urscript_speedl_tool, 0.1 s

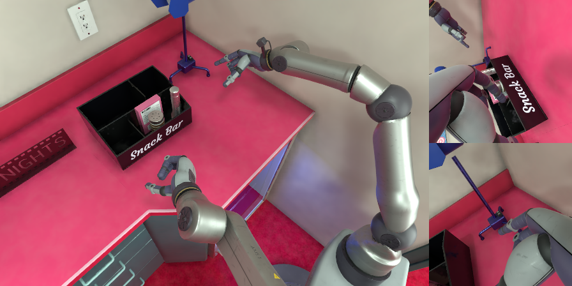R 50 692 734, -79 55 -26, -16 24 96, 71, tips 16 -13 135, 28 114 138, 6 36 98, -11 31 88. L -125 681 340, -80 51 32, -44 -14 -89, 32, tips 16 -14 137, 26 -88 138, 5 -37 98, -11 -31 88. Camera 851, 3 84 55, 100 -3 0

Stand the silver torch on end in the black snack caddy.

speedl(in_tool([-0.035, 0.024, -0.049, 0.00, 0.00, 0.00]), a=5) # right
rq_move(84) # right
set_thumb([0.000, 0.000, 0.000]) # right
set_index([0.000, 0.000, 0.000]) # right
set_middle([0.000, 0.000, 0.000]) # right
set_ring([0.000, 0.000, 0.000]) # right
speedl(in_tool([0.000, 0.000, 0.000, 0.00, 0.00, 0.00]), a=5) # left
rq_move(178) # left
set_thumb([0.000, 0.000, 0.000]) # left
set_index([0.000, 0.000, 0.000]) # left
set_middle([0.000, 0.000, 0.000]) # left
set_ring([0.000, 0.000, 0.000]) # left
